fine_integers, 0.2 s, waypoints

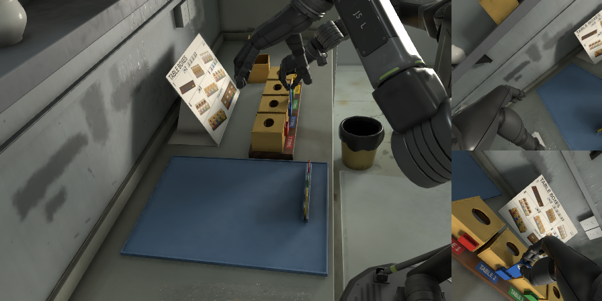R 469 -337 157, 10 -21 -97, 99 8 9, 0, tips 15 40 124, 23 55 125, 7 54 125, -10 42 56, -22 42 51. L 433 290 473, 0 0 -100, -100 0 0, 96, tips 15 12 123, 21 -106 124, 4 -106 125, -13 -107 122, -28 -104 102. Base. Camera 332 990 793, 24 -80 -56, -97 -23 -9
46879,-33657,15690,19944,21305,-1289,0,1523,4016,12382,2337,5451,12539,665,5374,12517,-968,4203,5609,-2174,4169,5126,43255,29047,47308,-22214,22212,20,9600,1504,1200,12308,2109,-10566,12424,398,-10619,12530,-1253,-10691,12154,-2813,-10437,10222,0,0,0

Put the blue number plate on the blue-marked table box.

46927,-33551,14968,19876,21246,-1413,0,1642,5486,11814,2207,4737,12284,538,4612,12166,-975,4216,5575,-2111,4085,5212,43269,29065,47301,-22213,22210,26,9600,1504,1200,12308,2109,-10566,12424,399,-10619,12530,-1253,-10691,12154,-2813,-10437,10222,-6,-1,2
